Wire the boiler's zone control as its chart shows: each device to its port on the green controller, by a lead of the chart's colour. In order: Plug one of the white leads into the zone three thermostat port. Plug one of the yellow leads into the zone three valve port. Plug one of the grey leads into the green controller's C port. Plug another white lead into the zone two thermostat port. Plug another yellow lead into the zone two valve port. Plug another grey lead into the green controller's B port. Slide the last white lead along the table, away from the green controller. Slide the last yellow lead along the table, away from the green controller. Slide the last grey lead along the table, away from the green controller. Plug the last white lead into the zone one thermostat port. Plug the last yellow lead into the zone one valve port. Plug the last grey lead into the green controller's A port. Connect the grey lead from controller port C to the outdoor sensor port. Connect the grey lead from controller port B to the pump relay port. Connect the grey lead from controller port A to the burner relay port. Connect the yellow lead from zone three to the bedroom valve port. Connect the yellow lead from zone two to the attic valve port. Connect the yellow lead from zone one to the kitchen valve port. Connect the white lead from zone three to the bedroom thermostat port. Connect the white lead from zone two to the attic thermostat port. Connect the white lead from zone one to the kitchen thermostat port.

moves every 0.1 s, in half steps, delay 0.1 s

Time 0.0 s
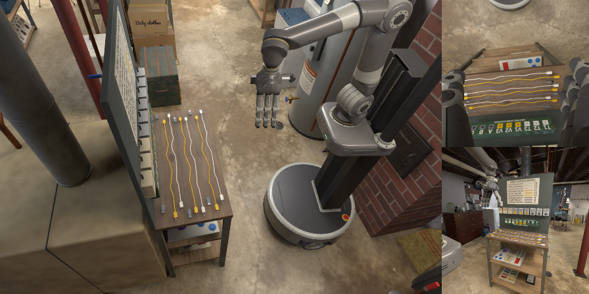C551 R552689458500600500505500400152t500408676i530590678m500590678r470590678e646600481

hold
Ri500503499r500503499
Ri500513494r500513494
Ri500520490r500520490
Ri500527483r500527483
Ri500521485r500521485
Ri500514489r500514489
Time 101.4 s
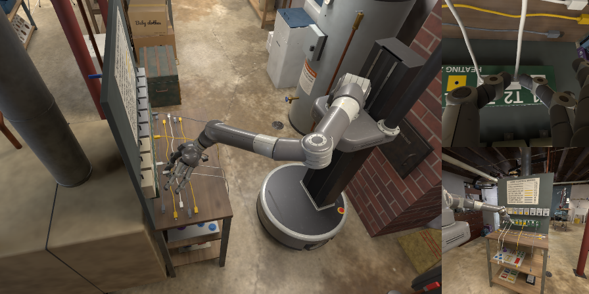C551 R455752419430567474529493404009t500482675i530594676m500515678r470594677e591682397

R496500499t500511496i500499501m500483492r500499501
Rt500509497m500486494r500499501
Ri500499500
R500500500
R498500499
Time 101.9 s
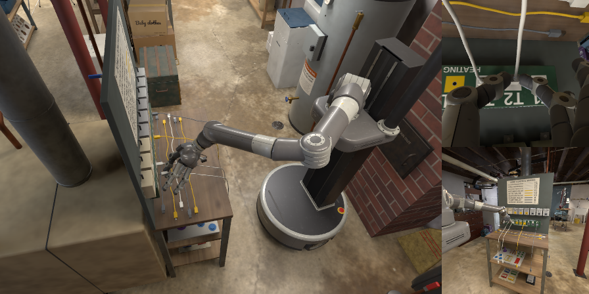C551 R454752419430567474529493405010t500482676i530593677m500515677r470594677e590682398

R494500500
R490500501
R487498497501500502500
R486498495
R482498495t500510496i500501500m500484493r500501499e493510506
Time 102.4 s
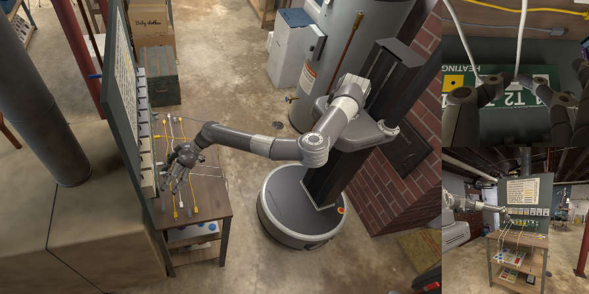C551 R452752418430566474529494405009t500482676i530594676m500515677r470594677e589683399

R478500494t500512495m500481491
R478500494t500514494m500477490
R479500493t500516494m500474488
Rt500517493m500471486
Rt500520491m500469484
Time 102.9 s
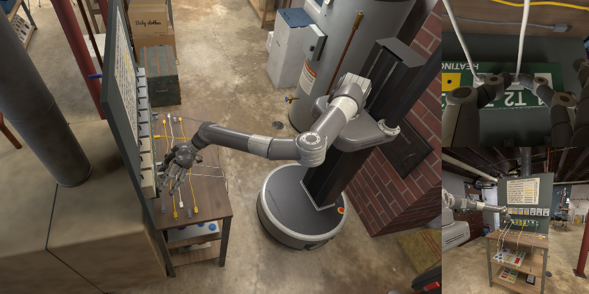C551 R449752418430566474529494405008t500483675i530595676m500515677r470595676e587684400

hold
hold
R498498499
R506498500
hold
R504500501t500517493i500499500m500472487r500499501
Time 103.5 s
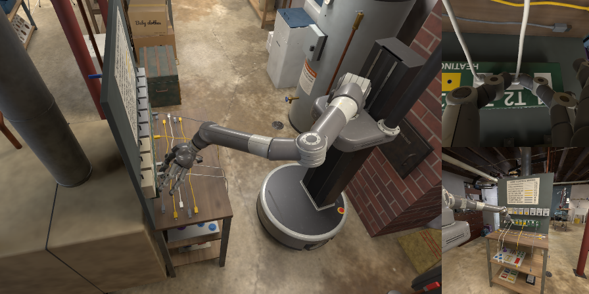C551 R449752418430566474529493405008t500483675i530595676m500515677r470595676e587684400

Rt500519492m500470485
Rt500520491m500469484
R502500499i500501500
R493500498
R486500495t500515494m500476489
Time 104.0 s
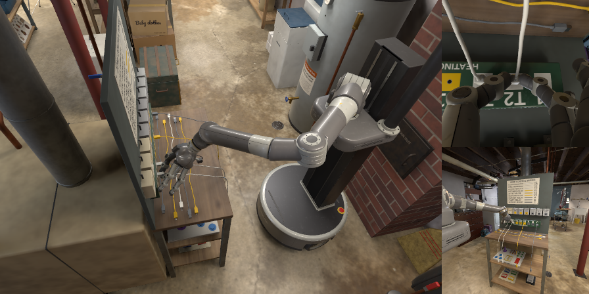C551 R449752418429566474529494404008t500483675i530595676m500515677r470595677e588684400

R486498495t500505498i500499500m500491497
Rt500499500m500501500
Rt500497500m500502500
Rt500496500m500502500
Rt500496500m500503500
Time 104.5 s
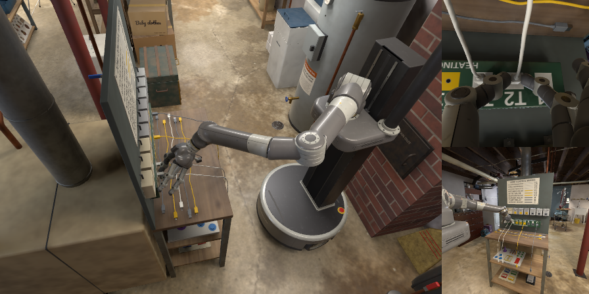C551 R448752418430566473530494405013t500481675i530594676m500518678r470596676e586684401

Ri500502499m500503500r500501500
hold
Rr500501499
R501500498
R506500498t500498501
R506500498
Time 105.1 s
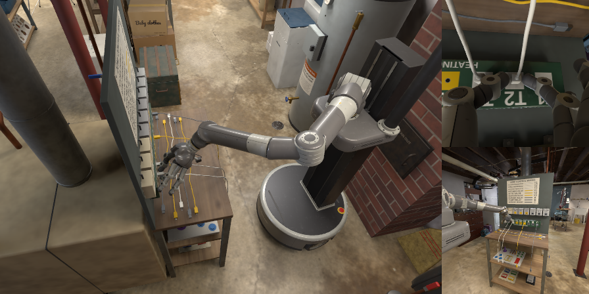C551 R448752418430566473531494405019t500478675i530595675m500521678r470596676e586684401

R504498501t500499500r500501500
R509492504e509498493
R519480509i500515493m500501500r500513493e512490490
R530464527t500499500i500520489r500517490e515474487
R538454541t500499501r500516490e514462490
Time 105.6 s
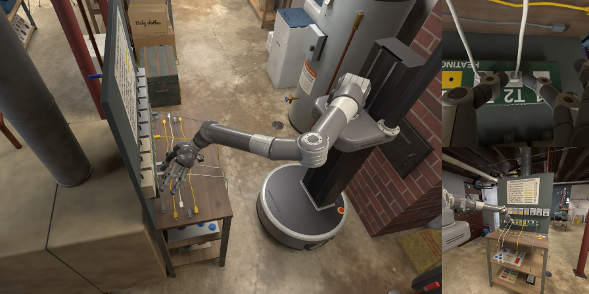C551 R451750418430566474529493405021t500477675i530599674m500521678r470600674e589682399

R538454546i500515489m500501500r500515489e512462492
R532458541i500511491r500511491e509466495
R524478518501494498500t500499500r500508493
R519494493503486497500i500504497
R524504475506474498500
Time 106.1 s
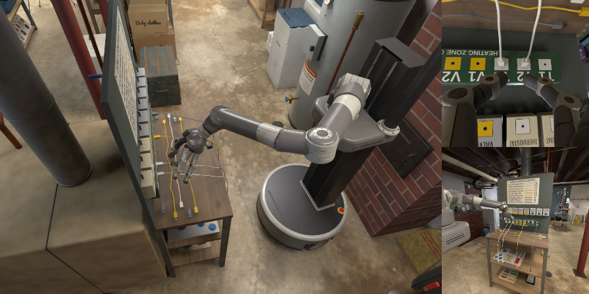C551 R461739428430566473531494405023t500476676i530622659m500522678r470622659e592673397

R535506461508464498500
R541506453508458498500r500501500e497492503
R546506450510454497500
R548508447510452497500
R548508447509450495500
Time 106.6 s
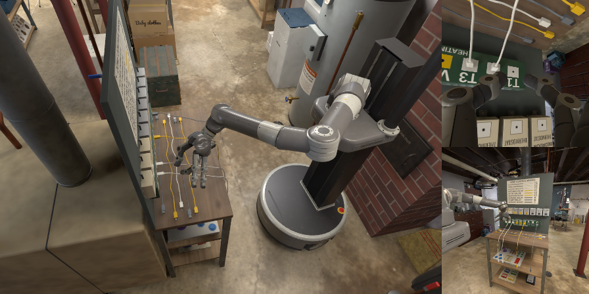C551 R471741417443570456561500421024t500475676i530624657m500522678r470625656e592671397

R544508448509450495500e491492507
R540510450510450497500
R533522454510450497500
R522532461509450495500
R511548472509450495500
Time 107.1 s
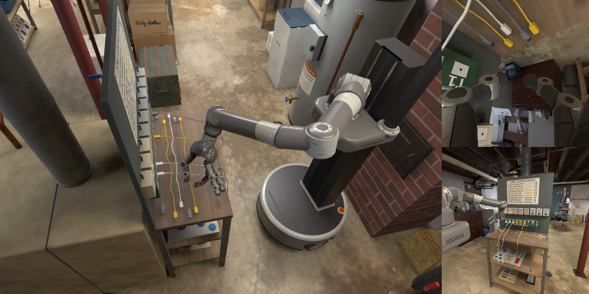C551 R483744402469576443590504457024t500475676i530624657m500522678r470625657e590669398

R502558477510452497500e451540534
R499564480510452497500
R499564480510452497500
R497558482508458498500
R498550486508466498500
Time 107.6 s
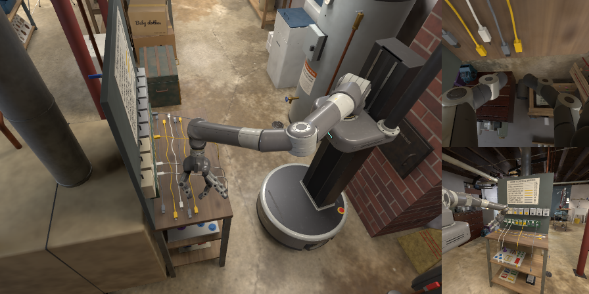C551 R485760395500582443600503504024t500475676i530624657m500522678r470625657e577679408

R499534490506476498500
R498520494502486499500
R499508498500494500500
R500500500500498500500
hold
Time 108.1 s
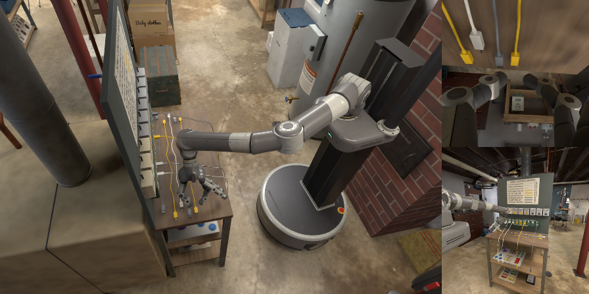C551 R485769393513585448597501525024t500475676i530624657m500522678r470625657e571686415

R500500500
R501502502
R503512510501500502500e501512498
R505524517e505522496
R508536521501498502500
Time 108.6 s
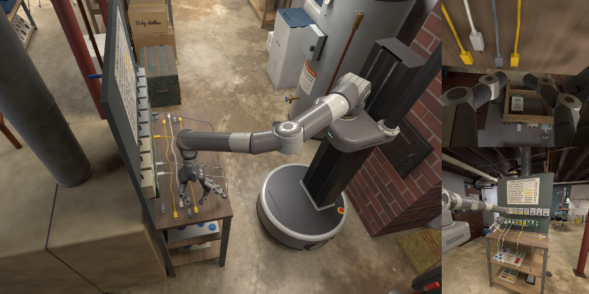C551 R485770394512585448597501525024t500475676i530624657m500522678r470625657e571687415

R507538519
R505532511
R505524505
R518512503
R529500507
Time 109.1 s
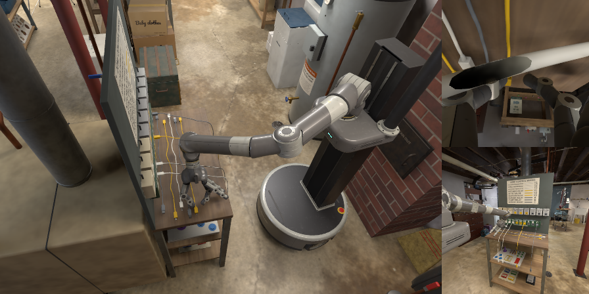C551 R487779397512585449596502526024t500475676i530624657m500522678r470625657e572692416

R527490507
R515482502
R500472492
R489464482
R483462478
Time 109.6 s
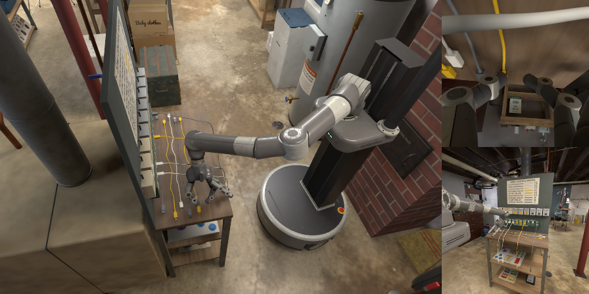C551 R491775398512585448597502526024t500475676i530624657m500522678r470625657e575689411

R483468478
R490482486
hold
hold
hold
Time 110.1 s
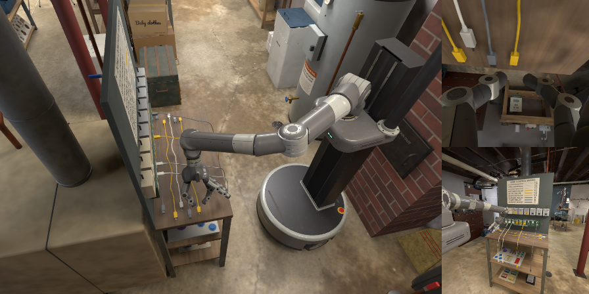C551 R488769393512585449596502526024t500475676i530624657m500522678r470625657e574685412

hold
R500514500
R498528501500502500500
R498538501499504498500e498530507
R500540500499504498500
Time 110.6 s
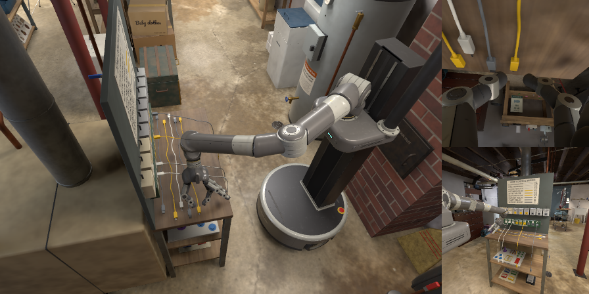C551 R488773393512585449597502525024t500475676i530624657m500522678r470625657e574687412

R500532500
R499522498
R499510498
hold
hold
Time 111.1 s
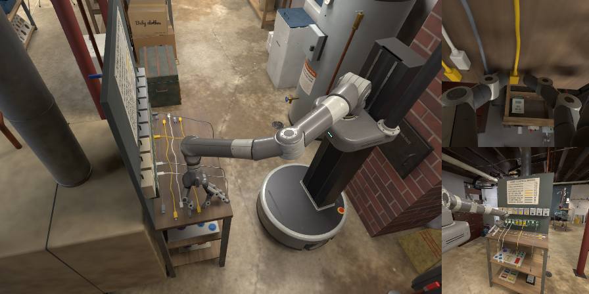C551 R488779393511585448597501524024t500475676i530624657m500522678r470625657e573692414

Rt500504500m500497500
Rm500496500
Rt500505500m500496500
Rt500505500m500496500
Rt500505500m500496500
Rt500505500m500496500
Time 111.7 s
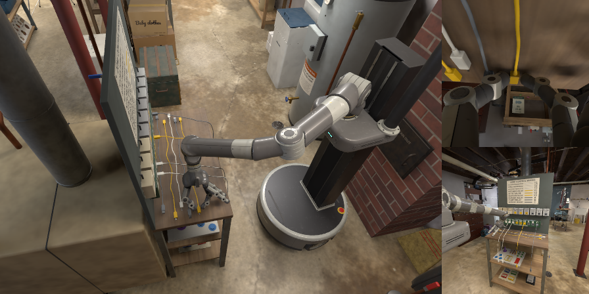C551 R488779393511585448597502524015t500479676i530624657m500517678r470625657e573692414

Rt500505500m500496500
Rt500502499m500497499r500499501
Ri500498502r500497502
Ri500497503r500496503
Ri500496503m500498499r500496503
Rr500495504
Ri500498502r500495504
Ri500496503
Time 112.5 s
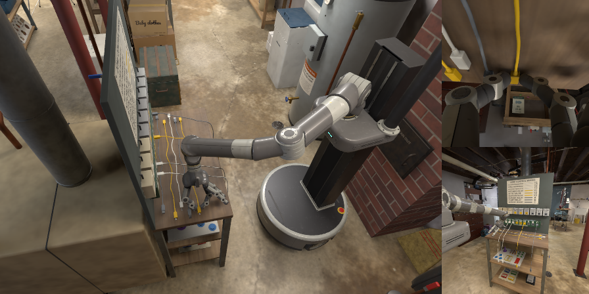C551 R488779393511585448597502524012t500481676i530620661m500516678r470618662e573692414

hold
R500494500i500498501
R502486501i500498502
R511476503499500502500
R524472504499500504500
